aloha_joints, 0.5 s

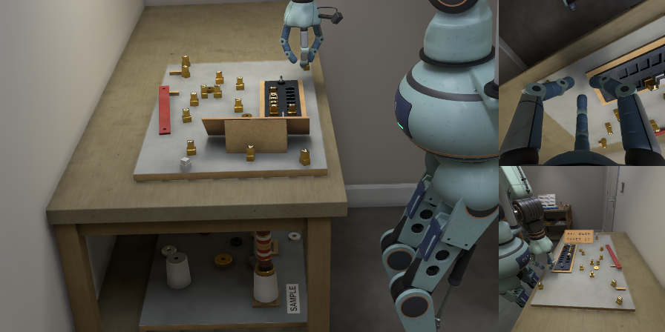R joints 26 20 132 7 23 -65, 318 -154 79, 1 1 -100, 84 54 1, 28, tips 0 -22 147, 19 11 147, -19 11 147. Torso joints 316. Base. Camera 390 1538 722, 4 -87 -49, -100 -2 -4
[0.452, 0.345, 2.311, 0.114, 0.409, -1.128, 0.20, 0.000, -0.022, 0.147, 0.019, 0.011, 0.147, -0.019, 0.011, 0.147, 0.316, 0.000, 0.000, 0.000]

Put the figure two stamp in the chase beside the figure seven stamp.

[0.643, 0.415, 2.213, 0.109, 0.444, -0.950, 0.19, 0.000, -0.022, 0.147, 0.019, 0.011, 0.147, -0.019, 0.011, 0.147, 0.316, 0.000, 0.000, 0.000]
